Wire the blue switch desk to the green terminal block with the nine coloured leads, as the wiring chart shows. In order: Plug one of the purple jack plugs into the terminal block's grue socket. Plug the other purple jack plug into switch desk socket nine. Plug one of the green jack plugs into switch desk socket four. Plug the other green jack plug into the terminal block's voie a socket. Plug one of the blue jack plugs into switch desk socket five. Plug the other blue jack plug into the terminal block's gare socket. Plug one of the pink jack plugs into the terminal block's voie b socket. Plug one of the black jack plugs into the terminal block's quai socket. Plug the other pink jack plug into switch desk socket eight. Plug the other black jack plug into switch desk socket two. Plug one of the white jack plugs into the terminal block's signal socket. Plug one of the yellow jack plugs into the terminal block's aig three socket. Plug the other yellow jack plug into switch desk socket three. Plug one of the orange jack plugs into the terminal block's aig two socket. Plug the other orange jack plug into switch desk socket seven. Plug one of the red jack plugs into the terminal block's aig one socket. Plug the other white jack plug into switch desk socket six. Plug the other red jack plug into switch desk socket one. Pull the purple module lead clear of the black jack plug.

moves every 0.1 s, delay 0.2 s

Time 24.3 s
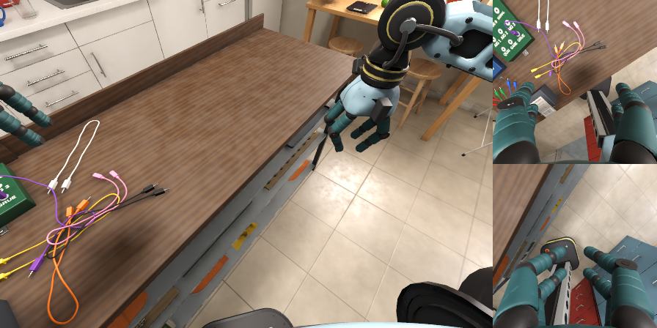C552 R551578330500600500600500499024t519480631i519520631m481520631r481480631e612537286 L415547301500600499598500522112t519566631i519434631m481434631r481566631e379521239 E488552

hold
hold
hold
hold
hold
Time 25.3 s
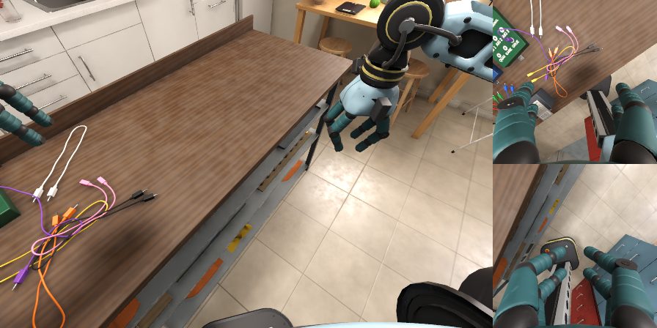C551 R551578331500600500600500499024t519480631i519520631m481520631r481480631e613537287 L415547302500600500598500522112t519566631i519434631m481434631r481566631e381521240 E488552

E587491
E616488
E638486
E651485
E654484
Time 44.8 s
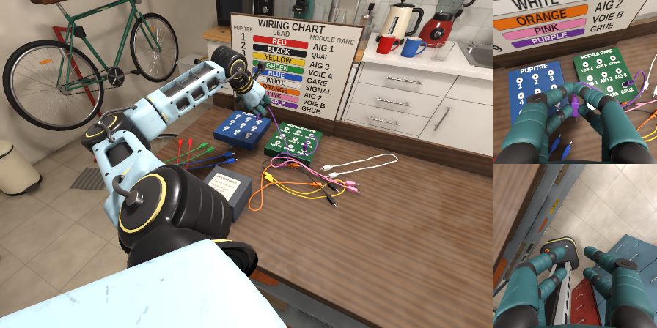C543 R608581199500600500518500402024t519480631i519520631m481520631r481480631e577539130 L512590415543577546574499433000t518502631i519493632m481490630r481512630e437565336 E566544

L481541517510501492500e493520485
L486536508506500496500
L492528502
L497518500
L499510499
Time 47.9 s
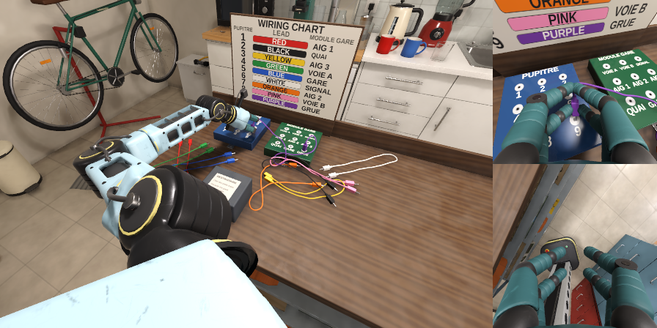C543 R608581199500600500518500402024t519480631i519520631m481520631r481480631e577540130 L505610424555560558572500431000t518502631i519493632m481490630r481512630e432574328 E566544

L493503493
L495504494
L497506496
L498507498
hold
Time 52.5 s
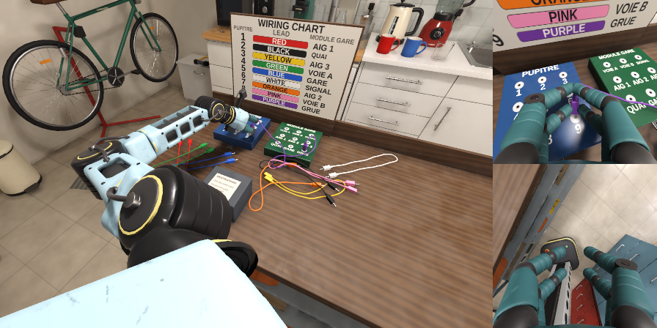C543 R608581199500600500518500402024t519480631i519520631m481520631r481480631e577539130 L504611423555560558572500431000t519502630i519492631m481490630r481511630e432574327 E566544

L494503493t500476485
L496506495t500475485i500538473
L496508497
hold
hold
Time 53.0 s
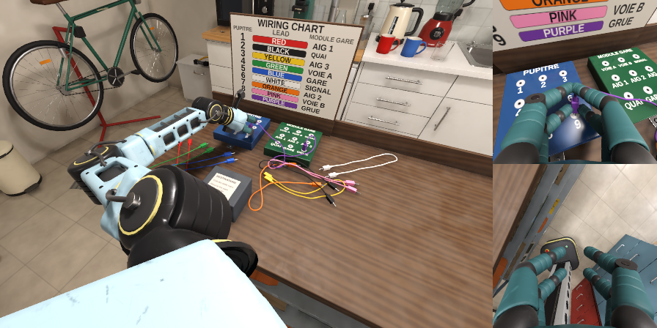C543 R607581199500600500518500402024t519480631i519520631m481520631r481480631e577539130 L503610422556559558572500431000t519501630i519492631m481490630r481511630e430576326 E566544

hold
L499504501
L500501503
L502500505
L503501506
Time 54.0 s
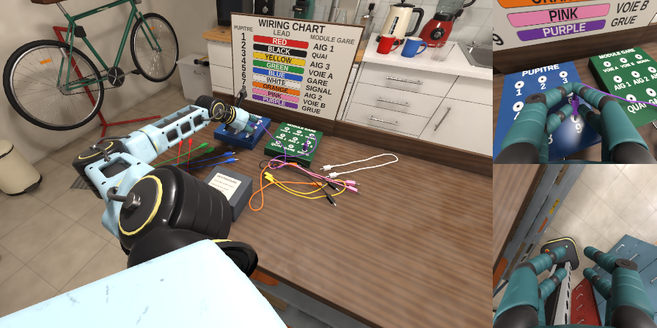C543 R608580199500600500518500402024t519480631i519520631m481520631r481480631e577539130 L505611424555560557572500431000t519501631i519492632m481490630r481511630e433574329 E566544

Lt500476484i500538473m500533478r500467478
hold
L499499499
Li500539472
hold
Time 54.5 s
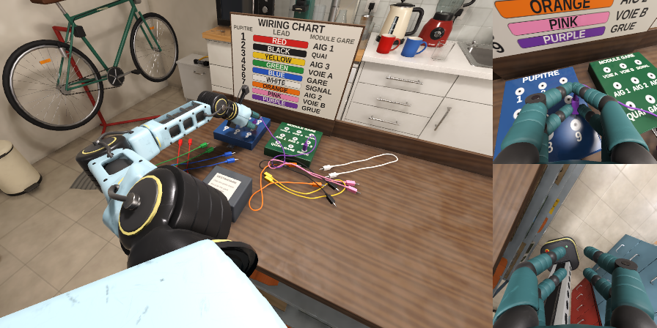C543 R608580199500600500518500402024t519480631i519520631m481520631r481480631e577539130 L506608425555560558572500431000t519501631i519492632m481490630r481512630e433573330 E566544

hold
hold
hold
hold
hold
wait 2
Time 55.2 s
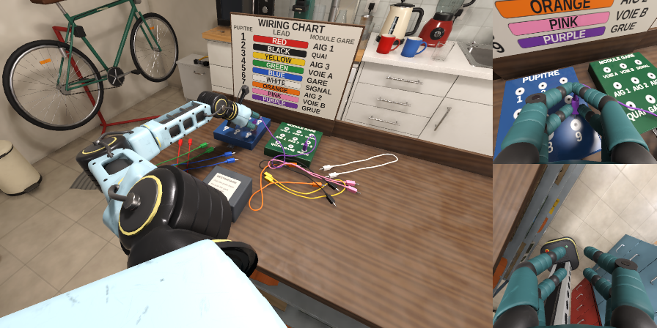C543 R608580199500600500518500402024t519480631i519520631m481520631r481480631e577539130 L506609426555560558572500431000t519501631i519492632m481490630r481512630e434573330 E566544

hold
hold
hold
hold
hold
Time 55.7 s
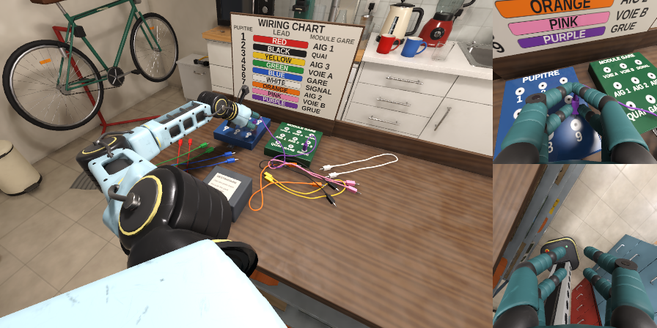C543 R608580199500600500518500402024t519480631i519520631m481520631r481480631e577539130 L506609426555560558572500431000t519501631i519492632m481490630r481512630e433573330 E566544

hold
hold
hold
hold
hold
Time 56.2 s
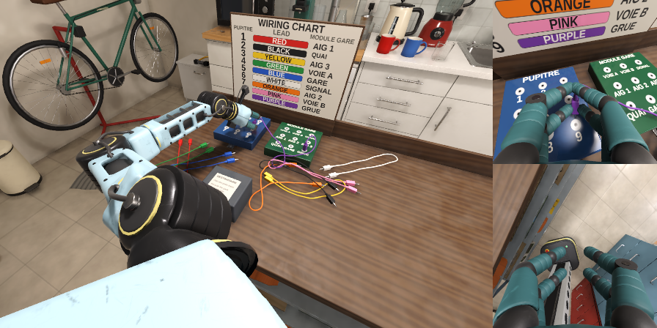C543 R608580199500600500518500402024t519480631i519520631m481520631r481480631e577539130 L506609426555560558572500431000t519501631i519492632m481490630r481512630e433573330 E566544

hold
hold
hold
hold
hold
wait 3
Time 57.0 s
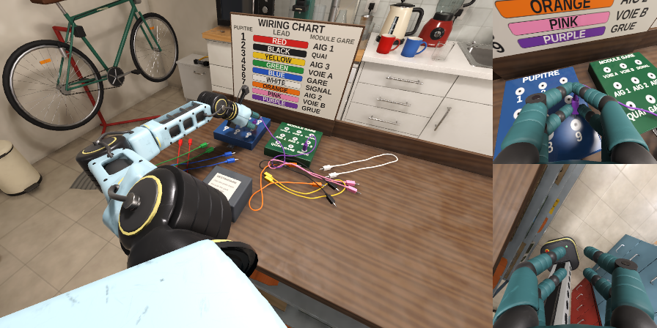C543 R608580199500600500518500402024t519480631i519520631m481520631r481480631e577539130 L506609426555560558572500431000t519501631i519492632m481490630r481512630e433573330 E566544

hold
hold
hold
hold
hold
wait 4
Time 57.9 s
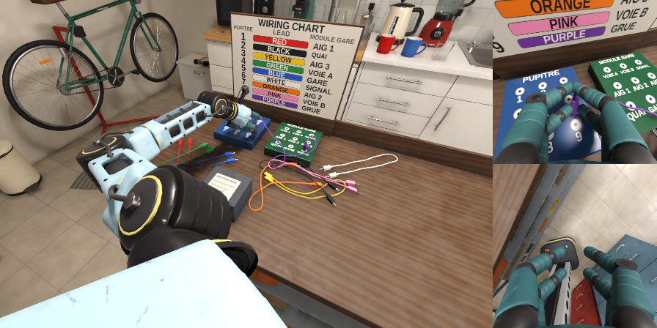C543 R608580199500600500518500402024t519480631i519520631m481520631r481480631e577539130 L506609426555560558572500431000t519501631i519492632m481490630r481512630e433573330 E566544

hold
hold
hold
hold
hold
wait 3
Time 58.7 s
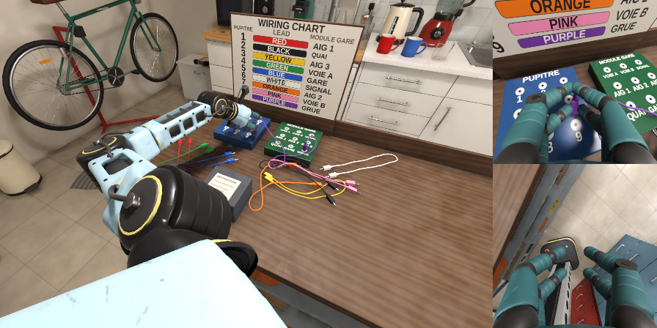C543 R608580199500600500518500402024t519480631i519520631m481520631r481480631e577539130 L506609426555560558572500431000t519501631i519492632m481490630r481512630e433573330 E566544

hold
hold
hold
hold
hold
hold
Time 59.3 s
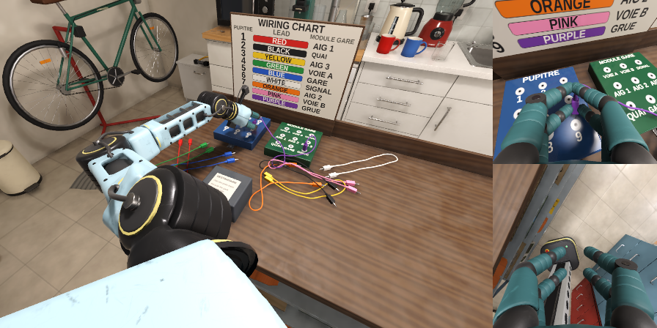C543 R608580199500600500518500402024t519480631i519520631m481520631r481480631e577539130 L506609426555560558572500431000t519501631i519492632m481490630r481512630e433573330 E566544

hold
hold
hold
hold
hold
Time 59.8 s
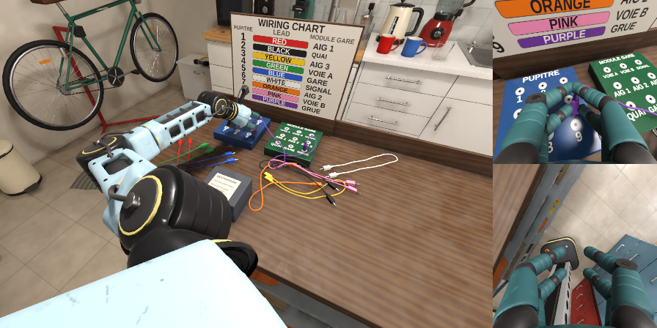C543 R608580199500600500518500402024t519480631i519520631m481520631r481480631e577539130 L506609426555560558572500431000t519501631i519492632m481490630r481512630e433573330 E566544

hold
hold
hold
hold
hold
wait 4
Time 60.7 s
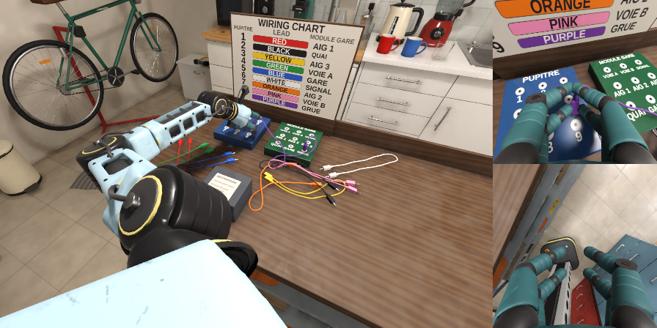C543 R608580199500600500518500402024t519480631i519520631m481520631r481480631e577539130 L506609426555560558572500431000t519501631i519492632m481490630r481512630e433573330 E566544

hold
hold
hold
hold
hold
hold
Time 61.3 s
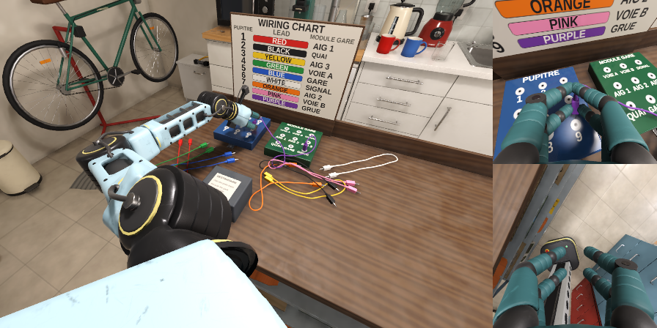C543 R608580199500600500518500402024t519480631i519520631m481520631r481480631e577539130 L506609426555560558572500431000t519501631i519492632m481490630r481512630e433573330 E566544

hold
hold
hold
hold
hold
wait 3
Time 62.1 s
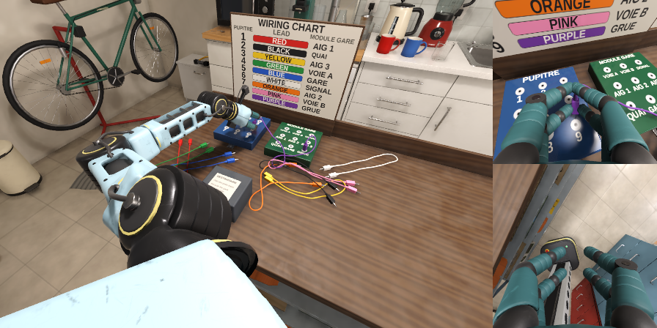C543 R608580199500600500518500402024t519480631i519520631m481520631r481480631e577539130 L506609426555560558572500431000t519501631i519492632m481490630r481512630e434573330 E566544

L499490494e498502496
L500481487499500501500e495501494
L502472473495502505500e492496493
L503471460490505510500e492488497
L505478450484508517500e496482504
L506489445479511523500e503477513
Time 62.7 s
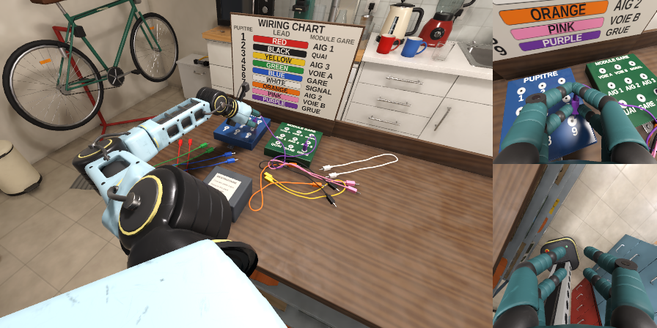C543 R608581199500600500518500402024t519480631i519520631m481520631r481480631e577539130 L507604422555562556572500431000t519501631i519492632m481490630r481512630e432573328 E566544

L505501445476513528500e511475521
L502511447475514531500e517475525
L495522451476514532500e519477524
L487531457478513532500e519481521
L479538465481511528500
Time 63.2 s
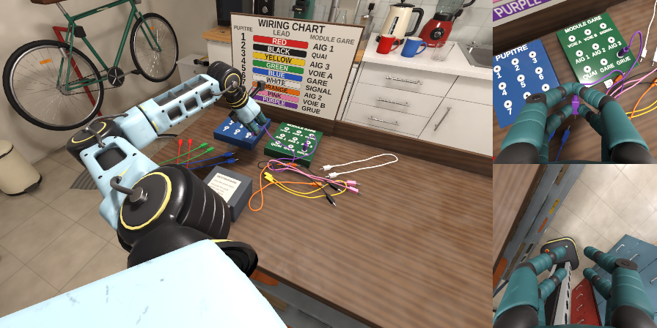C543 R608581199500600500518500402024t519480631i519520631m481520631r481480631e577539130 L508600402540586532563500422000t519501631i519492632m481490630r481512630e433565333 E566544

L475542474485509523500
L477541482491506515500
L482538488495503508500
L488530492
L493522496i500538472m500532478e498503498
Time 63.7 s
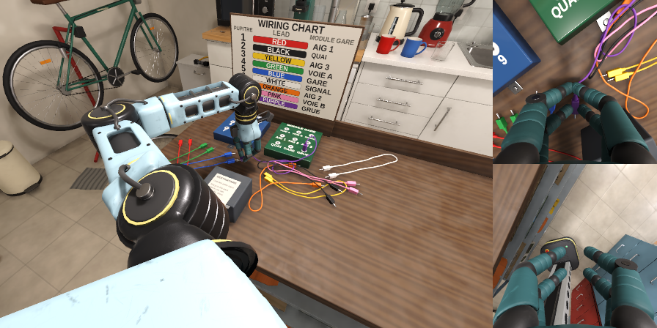C543 R608581199500600500518500402024t519480631i519520631m481520631r481480631e577540130 L500617386503600502548500412000t519501631i519492632m481490630r481512630e438559338 E566544

L496513498t500485491i500528482m500524486r500475486
L499505499t500504498i500507494m500506496r500493496
Lt500517500i500490498m500492500r500507500
Lt499518501i500488500m500490501r500509501
L499499499t499519502m500489501r500509501
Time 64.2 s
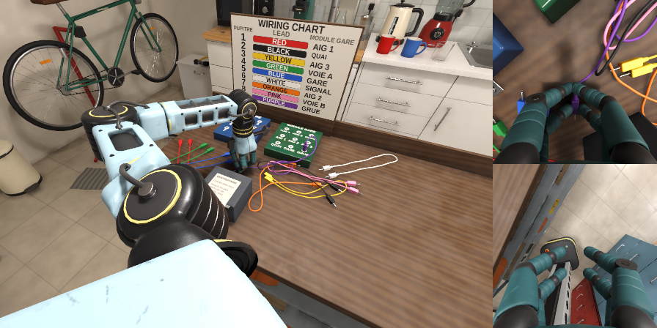C543 R608581199500600500518500402024t519480631i519520631m481520631r481480631e577540130 L497626384500600500547500412000t519502630i519492631m481489630r481512630e437560338 E566544

L499497499t500515502m500494501r500505501
L500492499t500511501m500498500r500501500
L502485500t500507501i500499500
L504477501t500501500m500501500
L506474502t500495500
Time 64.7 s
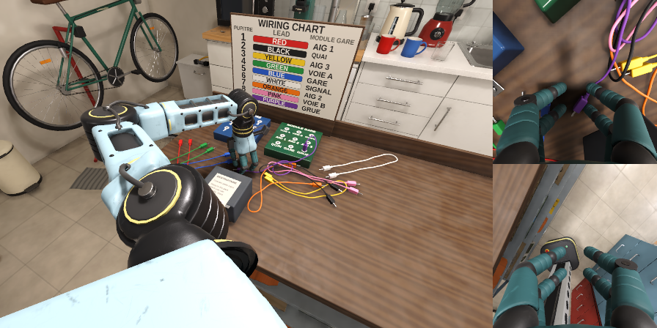C543 R608581199500600500518500402024t519480631i519520631m481520631r481480631e577540130 L497625384500600500547500412029t518525631i519480631m481479631r481521631e437560338 E566544

L505479502t500493500
L503487501
hold
hold
hold
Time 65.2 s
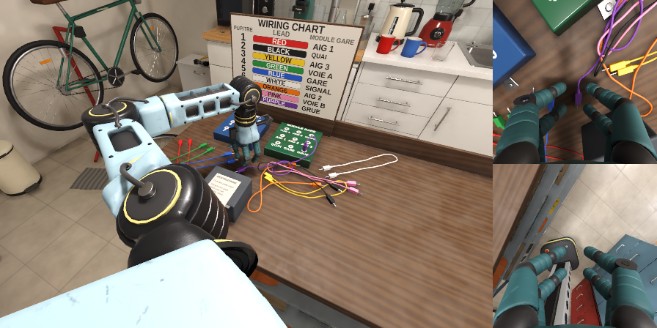C543 R608581199500600500518500402024t519480631i519520631m481520631r481480631e577540130 L499617385500600500547500412025t518521631i519480631m481480631r481521631e438559339 E566544

hold
L500507497
L501514495
L502518495e502503501
L502519495
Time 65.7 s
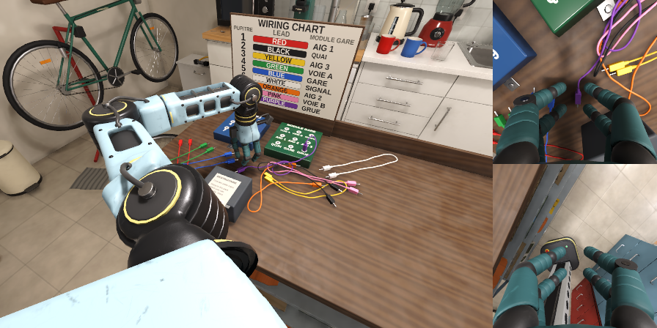C543 R608581199500600500518500402024t519480631i519520631m481520631r481480631e577540130 L499617385500600500547500412024t518520631i519480631m481480631r481521631e438559339 E566544

L501517497
L500514498t500495500i500506500m500505500r500495500
L499509499
L499506499t500495500m500505500r500495500
Lt500495500i500506500m500505500r500495500
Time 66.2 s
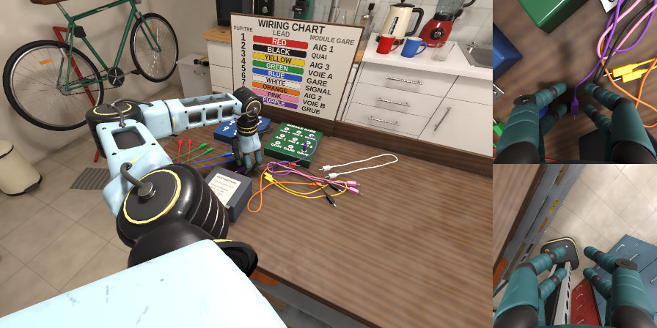C543 R608581199500600500518500402024t519480631i519520631m481520631r481480631e577540130 L500625383500600500547500412022t518519631i519481631m481481631r481520631e439559339 E566544

Lt500495500i500505500m500505500r500495500
Lt500494500i500506500m500505500r500495500
Lt500494500i500506500m500501500r500498500
Lt500494500i500506500r500500499
Lt500494500i500506500
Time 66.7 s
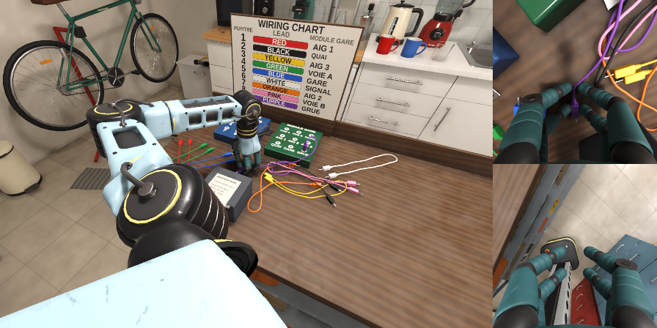C543 R608581199500600500518500402024t519480631i519520631m481520631r481480631e577540130 L500626384500600500547500412008t518512631i519488631m481487631r481513631e439559339 E566544

L499502500t500494500i500506500
L499503499t500493499i500507499
L499504500t500496498i500505498m500503499r500499500
L499505500t500487493i500519490m500517493r500484494
Lt500479487i500532480m500529484r500471485
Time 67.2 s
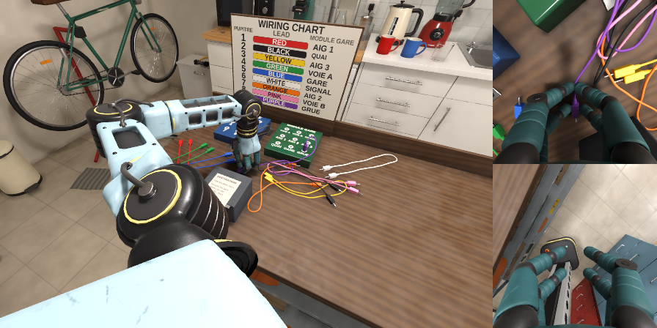C543 R608581199500600500518500402024t519480631i519520631m481520631r481480631e577540131 L500626384500600500547500412000t518506633i519492633m481487631r481514631e439559340 E566544

Lt500473482i500539471m500535476r500464477
L500504499499500501500i500538472
L500503498t500475484
L500501498498500502500
L500498499t500476484
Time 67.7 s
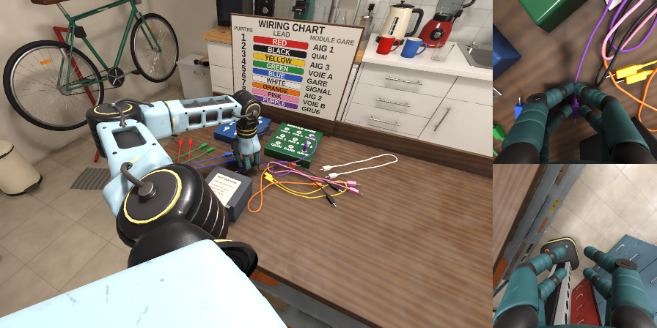C543 R608581199500600500518500402024t519480631i519520631m481520631r481480631e577540131 L500626384500600501548500412000t518503631i519493632m481490631r481511630e439559340 E566544

L500487500499500500500
L500472502501500498500
L502452508505498492500e491505492
L505439515508495486500e489508490
L510435526512492480500e491509491
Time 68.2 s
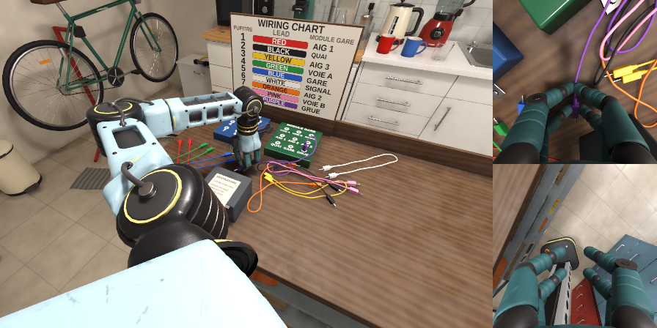C543 R608581199500600500518500402024t519480631i519520631m481520631r481480631e577540130 L500622384500600500548500412000t518503631i519493632m481490631r481511630e439559339 E566544

L513438536515490476500e494509493
L516447546518489473500e497510495
L519456552521488471500
L521468556523488471500
L519480558523488472500
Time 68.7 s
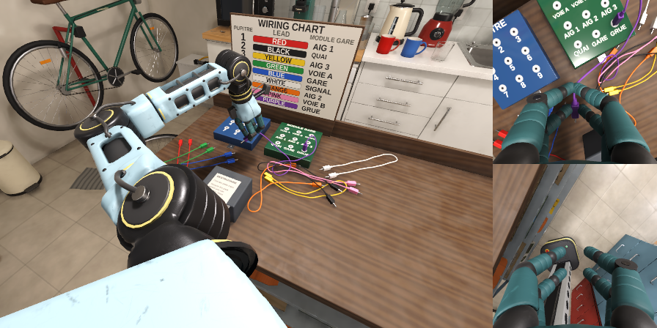C543 R608581199500600500518500402024t519480631i519520631m481520631r481480631e577539130 L505600394523596515556500417000t518503631i519494632m481490631r481511630e436562336 E566544

L508502555522489475500e497515493
L494522548520490479500t500477484i500537472e494520488
L485536534516493485500t500482488i500530480m500528483r500473484e493522486
L482541520511495491500t500488493i500521488m500520490r500481491
L486537509506498495500t500495497i500511494m500511496r500491496
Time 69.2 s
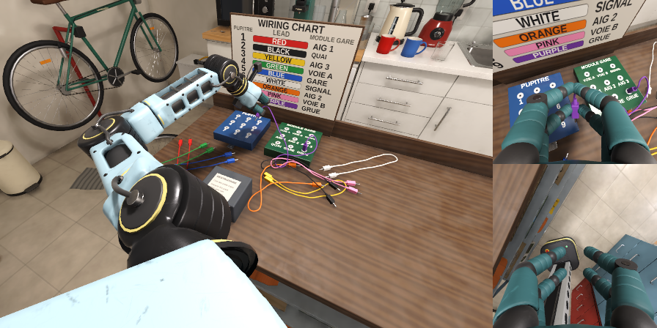C543 R608581199500600500518500402024t519480631i519520631m481520631r481480631e577540130 L512592420552570549569499428000t518503630i519494632m481490631r481511630e435567335 E566544

L492529503t500499499i500505497m500505498r500496499
L496519500t500499499i500504498
Lm500505498
L499504499i500504498
hold
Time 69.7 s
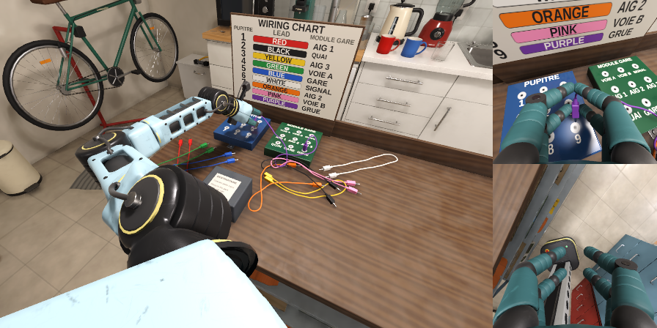C543 R608581199500600500518500402024t519480631i519520631m481520631r481480631e577540130 L507606426556560557572500431000t518505631i519493631m481489631r481513631e434571331 E566544

Lt500498499
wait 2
L498501497i500504498
L496503496
L496504495
L497504496
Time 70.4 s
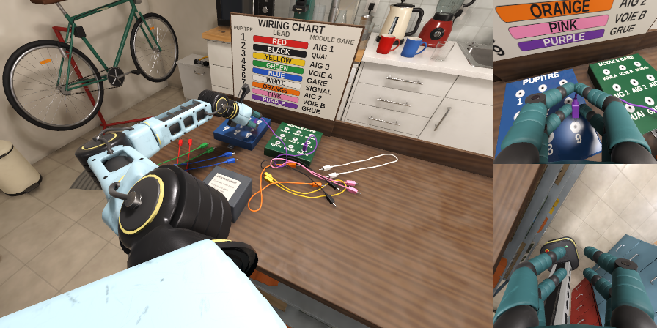C543 R608581199500600500518500402024t519480631i519520631m481520631r481480631e577540130 L507608426555560558572500431000t518506631i519493631m481489631r481513631e433571331 E566544

L498504497
L498503497
L497502497
L497501497
L497500496e499504497
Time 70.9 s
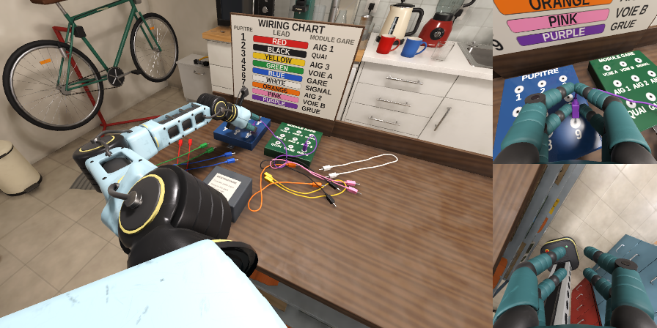C543 R608581199500600500518500402024t519480631i519520631m481520631r481480631e577540130 L506610425555560558572500431000t518506631i519493631m481489631r481513631e433572330 E566544

L497499496t500489494i500517490m500518491r500482491
Lt500480488i500529480m500530482r500469482
L497499497t500477485i500535474m500535476r500464476
Lt500477486i500534475r500465477
L497500497
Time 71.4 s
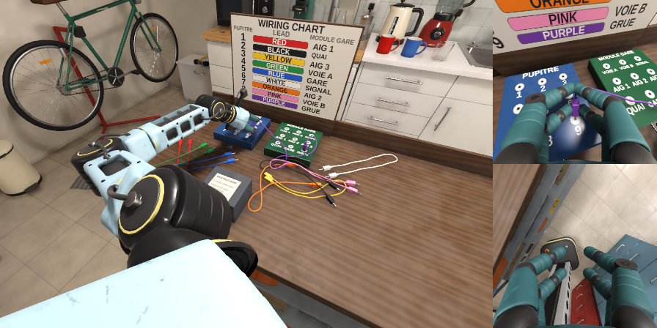C543 R608581199500600500518500402024t519480631i519520631m481520631r481480631e577540130 L505610424555560558572500431000t518504629i519494630m481490631r481512631e432573328 E566544

L497500497t500477486i500535475
L496500496
L495501495t500477486
L493501494i500536474
L493503493t500476486
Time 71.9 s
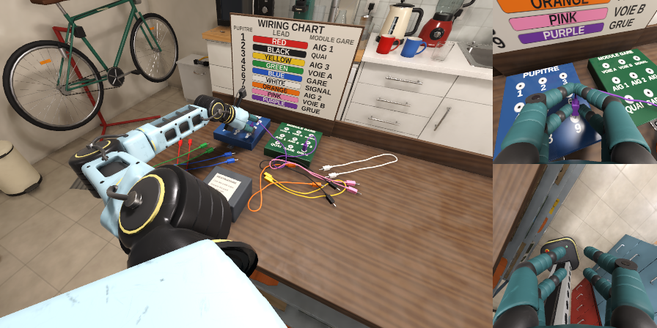C543 R608581199500600500518500402024t519480631i519520631m481520631r481480631e577540130 L504610423556560558572500431000t518503629i519494630m481490630r481512631e431573328 E566544

L494505493
L496505495
L498506498i500537473
L498506499
hold
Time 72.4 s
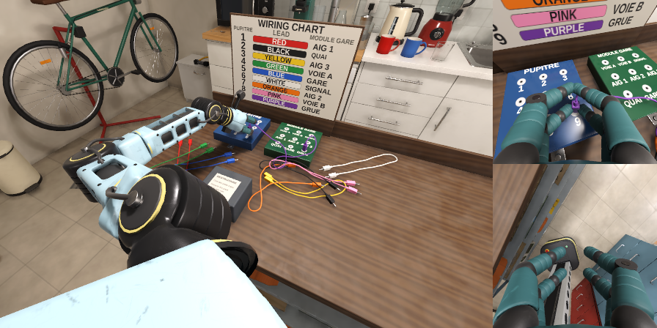C543 R608581199500600500518500402024t519480631i519520631m481520631r481480631e577540130 L503610421556559558572500431000t518503630i519493631m481490630r481512631e430574326 E566544

hold
hold
hold
L499505499
L499508499
L499509500
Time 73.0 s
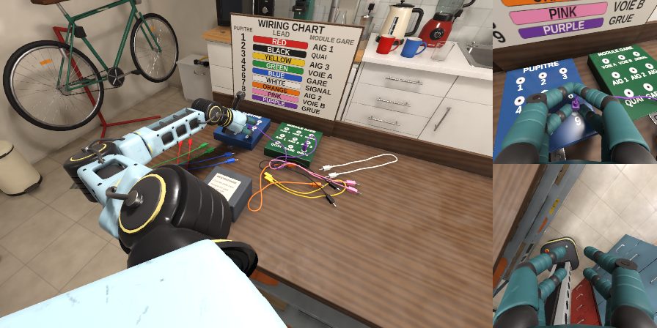C543 R608581199500600500518500402024t519480631i519520631m481520631r481480631e577540130 L503611421556559558572500431000t518503630i519494631m481490630r481512631e430574326 E566544

L499511501
L500511502
L501512502m500534477e503504502
L501510502
L502510503
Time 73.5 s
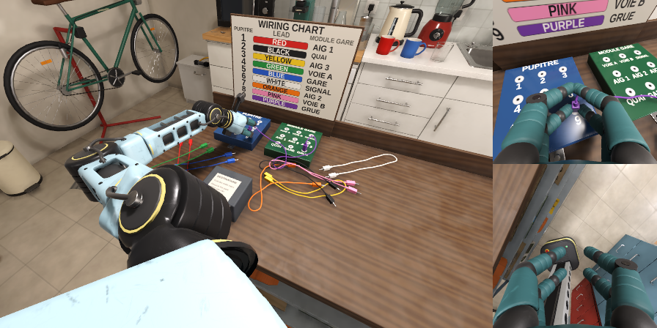C543 R608581199500600500518500402024t519480631i519520631m481520631r481480631e577540131 L503613422556559558572500431000t518503630i519494631m481490630r481512631e430574327 E566544

hold
L501510503
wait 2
L500505501i500537473r500467478
L499501499t500485491i500527483m500525485r500475486
L499500499t500503498i500505495m500506496r500493496
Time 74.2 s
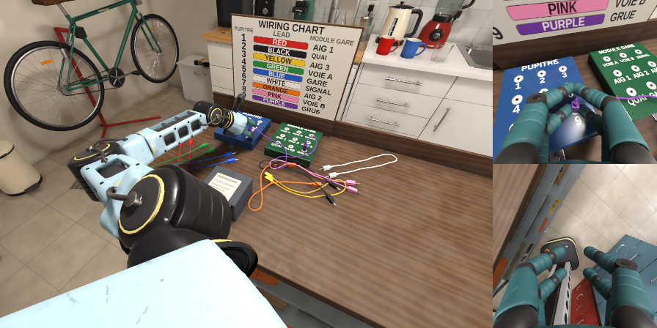C543 R608581199500600500518500402024t519480631i519520631m481520631r481480631e577540132 L503613423556559558572500431000t518503630i519494631m481490630r481511630e431574328 E566544

L499498498t500516500i500488499m500492500r500507500
L494492493t500517501i500486500m500490501r500509501
L487484486500498500500t500516501m500489501r500509501
L479474479499493501500t500510501m500494501r500505501e484498478
L473468476497486503500t500502500m500498500r500501500e483497476
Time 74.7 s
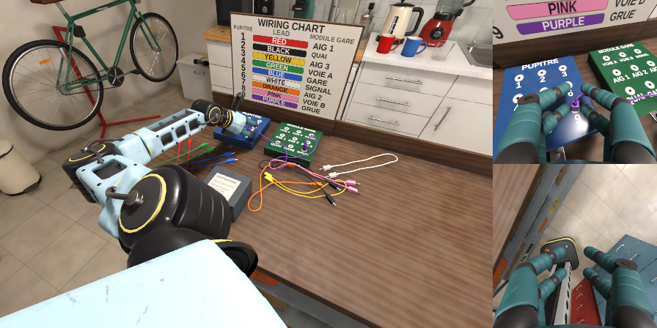C543 R608580199500600500519500402024t519480631i519520631m481520631r481480631e577539130 L502612420555560558572500431018t518518630i519484630m481483631r481518631e430574325 E566544

L474468480493475504500t500498500e489496485
L476473487490464505500t500496500m500501500e497494499
L477479494488457505500e506492514
L477483499488453505500e513490525
L477486502487452503500e518488532
